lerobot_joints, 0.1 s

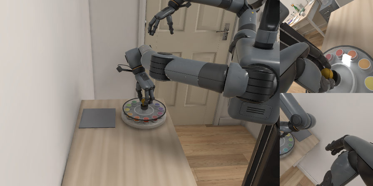R joints 38 119 -17 114 131 -62 -11, 492 -339 368, 1 0 -100, 82 57 1, 96, tips 17 -13 122, 29 106 123, 6 107 125, -18 107 121. L joints 91 12 -84 63 118 -109 -142, 496 -51 95, -1 -2 -100, 85 -53 0, 23, tips 17 -28 123, 25 -66 124, 6 -68 124, -14 -43 56. Torso joints 614. Base. Camera 234 920 666, 25 -85 -47, -95 -30 4
{"right_j1.pos": 37.8, "right_j2.pos": 118.8, "right_j3.pos": -16.6, "right_j4.pos": 114.4, "right_j5.pos": 131.0, "right_j6.pos": -62.0, "right_j7.pos": -11.2, "right_grip.pos": 100, "right_thumb_x.pos": 16.9, "right_thumb_y.pos": -12.7, "right_thumb_z.pos": 121.9, "right_index_x.pos": 29.1, "right_index_y.pos": 106.0, "right_index_z.pos": 123.5, "right_middle_x.pos": 5.6, "right_middle_y.pos": 107.0, "right_middle_z.pos": 124.6, "right_ring_x.pos": -18.0, "right_ring_y.pos": 106.8, "right_ring_z.pos": 121.1, "left_j1.pos": 91.2, "left_j2.pos": 11.8, "left_j3.pos": -83.6, "left_j4.pos": 63.2, "left_j5.pos": 117.7, "left_j6.pos": -109.1, "left_j7.pos": -141.9, "left_grip.pos": 24, "left_thumb_x.pos": 17.2, "left_thumb_y.pos": -28.2, "left_thumb_z.pos": 123.1, "left_index_x.pos": 25.3, "left_index_y.pos": -66.3, "left_index_z.pos": 123.8, "left_middle_x.pos": 5.6, "left_middle_y.pos": -68.4, "left_middle_z.pos": 124.4, "left_ring_x.pos": -13.6, "left_ring_y.pos": -42.9, "left_ring_z.pos": 56.0, "t1.pos": 614.2, "forward.pos": 0.0, "left.pos": 0.0, "turn_left.pos": 0.0}

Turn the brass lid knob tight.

{"right_j1.pos": 37.9, "right_j2.pos": 119.2, "right_j3.pos": -17.1, "right_j4.pos": 114.6, "right_j5.pos": 131.3, "right_j6.pos": -61.4, "right_j7.pos": -11.6, "right_grip.pos": 100, "right_thumb_x.pos": 16.8, "right_thumb_y.pos": -12.7, "right_thumb_z.pos": 121.9, "right_index_x.pos": 29.1, "right_index_y.pos": 105.9, "right_index_z.pos": 123.5, "right_middle_x.pos": 5.6, "right_middle_y.pos": 107.0, "right_middle_z.pos": 124.6, "right_ring_x.pos": -18.0, "right_ring_y.pos": 106.8, "right_ring_z.pos": 121.1, "left_j1.pos": 92.1, "left_j2.pos": 10.8, "left_j3.pos": -85.5, "left_j4.pos": 63.3, "left_j5.pos": 117.9, "left_j6.pos": -108.4, "left_j7.pos": -143.7, "left_grip.pos": 8, "left_thumb_x.pos": 16.2, "left_thumb_y.pos": -48.7, "left_thumb_z.pos": 116.4, "left_index_x.pos": 24.2, "left_index_y.pos": -56.9, "left_index_z.pos": 121.2, "left_middle_x.pos": 5.6, "left_middle_y.pos": -56.6, "left_middle_z.pos": 120.7, "left_ring_x.pos": -13.4, "left_ring_y.pos": -42.5, "left_ring_z.pos": 56.4, "t1.pos": 616.4, "forward.pos": -0.2, "left.pos": 0.0, "turn_left.pos": 0.0}
